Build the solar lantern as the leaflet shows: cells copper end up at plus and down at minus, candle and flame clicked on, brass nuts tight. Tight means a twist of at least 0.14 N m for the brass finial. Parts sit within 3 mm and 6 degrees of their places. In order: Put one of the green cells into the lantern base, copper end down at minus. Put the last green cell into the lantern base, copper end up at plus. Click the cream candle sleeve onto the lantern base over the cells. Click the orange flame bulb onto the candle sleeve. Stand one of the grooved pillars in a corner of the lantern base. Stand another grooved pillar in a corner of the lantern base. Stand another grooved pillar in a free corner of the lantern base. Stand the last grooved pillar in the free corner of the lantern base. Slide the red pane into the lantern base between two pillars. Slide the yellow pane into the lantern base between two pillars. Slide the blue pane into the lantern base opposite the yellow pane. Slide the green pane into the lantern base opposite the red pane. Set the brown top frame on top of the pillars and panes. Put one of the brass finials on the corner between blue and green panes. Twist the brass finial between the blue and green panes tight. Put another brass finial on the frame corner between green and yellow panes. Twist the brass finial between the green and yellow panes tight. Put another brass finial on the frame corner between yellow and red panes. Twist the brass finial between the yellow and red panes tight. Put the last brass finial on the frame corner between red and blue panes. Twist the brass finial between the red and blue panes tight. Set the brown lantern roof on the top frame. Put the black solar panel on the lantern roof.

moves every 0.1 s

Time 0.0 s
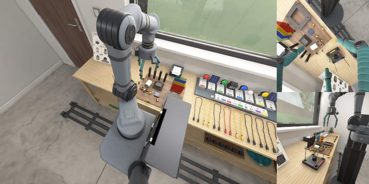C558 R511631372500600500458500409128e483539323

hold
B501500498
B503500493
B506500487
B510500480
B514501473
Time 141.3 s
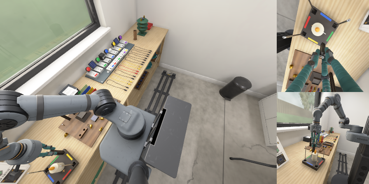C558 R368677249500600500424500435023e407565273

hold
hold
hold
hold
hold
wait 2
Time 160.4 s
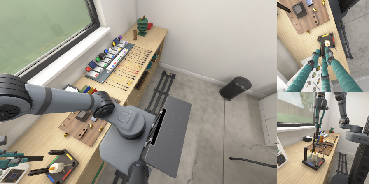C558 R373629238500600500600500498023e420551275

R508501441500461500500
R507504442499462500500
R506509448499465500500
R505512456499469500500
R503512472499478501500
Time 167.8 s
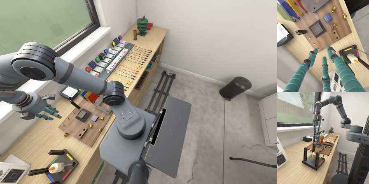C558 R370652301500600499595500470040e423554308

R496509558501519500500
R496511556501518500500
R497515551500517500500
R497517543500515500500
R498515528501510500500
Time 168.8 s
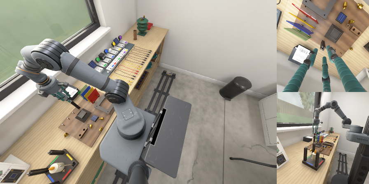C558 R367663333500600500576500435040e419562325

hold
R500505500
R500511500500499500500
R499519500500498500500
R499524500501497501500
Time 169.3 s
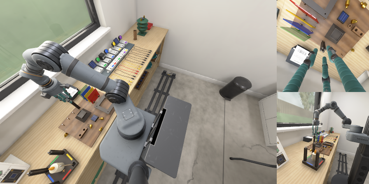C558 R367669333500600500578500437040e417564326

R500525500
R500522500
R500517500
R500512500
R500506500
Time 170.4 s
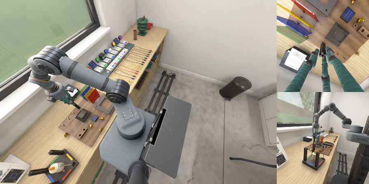C558 R367679333499600501578501438026e414569326

hold
hold
hold
hold
hold
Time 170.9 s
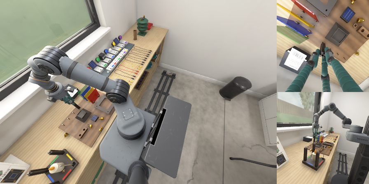C558 R367679333500600501578501438023e414569326

hold
R500493500
R500485500
R500476500
R500468499500501500500
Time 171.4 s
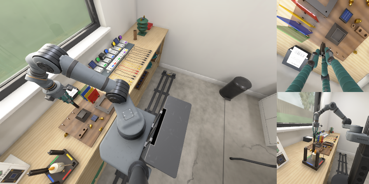C558 R367673333499600501578501438023e416566326

R502466490500508500500
R505467478500516499500
R509469464500521499500
R512471454500524500500
R513473449499526500500
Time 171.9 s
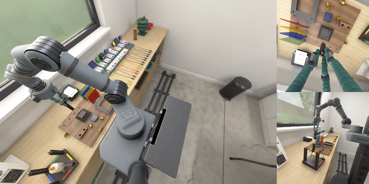C558 R371655319499600501556501417023e425555317

R513475448499526499500
R513478447499526499500
R513480446499526499500
R513481446499526499500
R514482445500526500500
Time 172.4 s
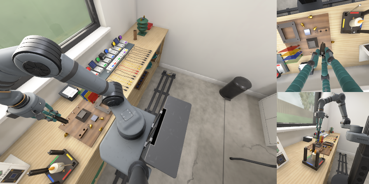C558 R377644293499600500515500401023e432547304

R514483445500526500500e507497478
R514484445499526500500
R513486444499526500500
R513487444499526500500
R514490443499526499500
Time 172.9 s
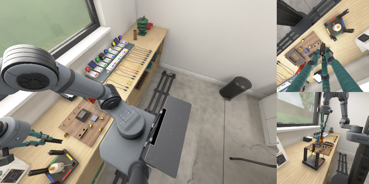C558 R386634259499600500462500407023e434546290

R514493444499526500500
R513498448500525500500
R511503456500522500500
R507507472499515500500
R503508487499508500500
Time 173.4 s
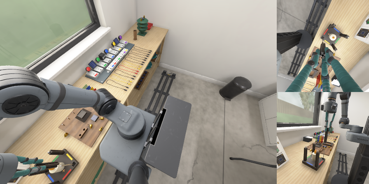C558 R392634235500600501428501431023e432547277

R501506496499504500500
R500503499499502500500
R500501499
hold
hold
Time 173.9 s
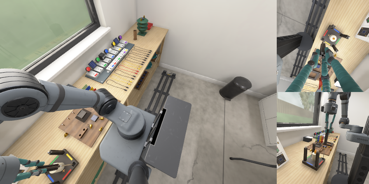C558 R392636233500600500425500434023e431548275

hold
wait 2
R500504500500501500500
R500508500500502500500
R500510500
R500510501
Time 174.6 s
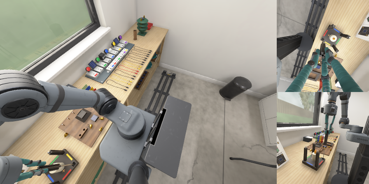C558 R392638233500600500424500435023e431549275

R500509501
R500506500
R500503499
hold
R500500500
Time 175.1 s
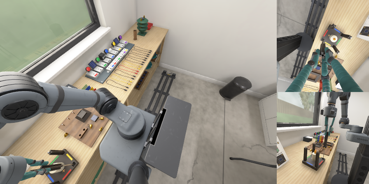C558 R392642233500600500424500435023e430550275

hold
hold
hold
R500506500
R500514500
R500522500
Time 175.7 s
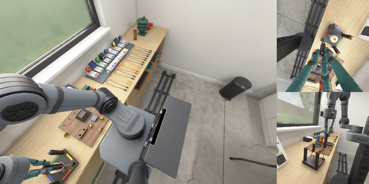C558 R392646233500600500424500435023e429550274

R500528500
R500530500499500500500
R500530500
R500529500e493515494
R501529500e493516493
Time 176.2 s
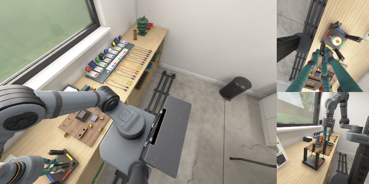C558 R392663233501600500424500435023e426556271

R500530500e494516495
R500529500e493514493
R500523500
R500517500
R500512500
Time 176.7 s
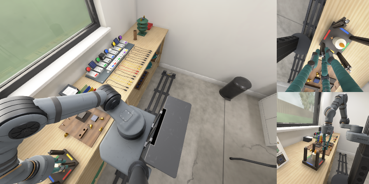C558 R392676233500600499424500435023e423564267

R500509500
R500505500
hold
hold
R500501500500500500511
hold
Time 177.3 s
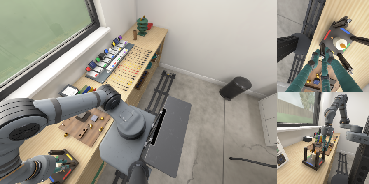C558 R392678233500600499424500435023e422565267

hold
hold
hold
hold
hold
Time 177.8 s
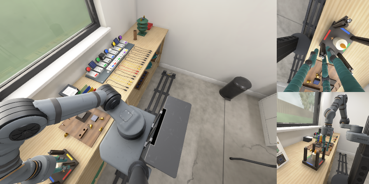C558 R392678233500600499424500435034e422565267

hold
hold
R500493500
R500485500
R500475500
R500467500500500500487
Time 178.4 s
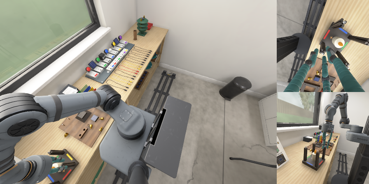C558 R392670233500600499424499435034e424562268

R500463502500498500500
R500465506501495499500
R502473520501489499500
R503481535500482500500
R503486548500477500500
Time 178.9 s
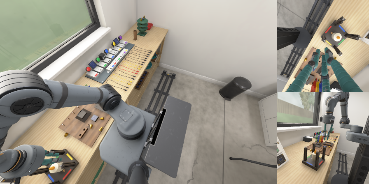C558 R393655244500600499440499420021e430552279

R504490555500475500500
R504494558501474500500
R504496559501474499500
R504498559501474499500
R504500558501474500500
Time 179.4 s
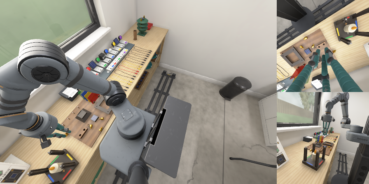C558 R395652276500600499484499401021e438546298

R504501558501474500500
R504501558501473500500
R504502558501473500500
R504504558501474500500
R504505558501474500500
